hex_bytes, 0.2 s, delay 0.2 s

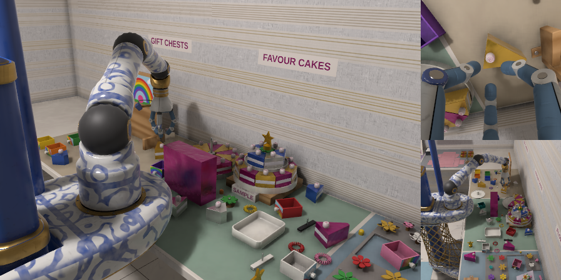R -181 501 1374, 1 100 0, 6 0 100, 32, tips 0 -24 147, 20 12 147, -21 12 147. Base. Camera 1391, 1 36 93, 100 -2 0

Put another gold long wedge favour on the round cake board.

8097EC893800800800C7C80080080080080080080E7FA800800800800
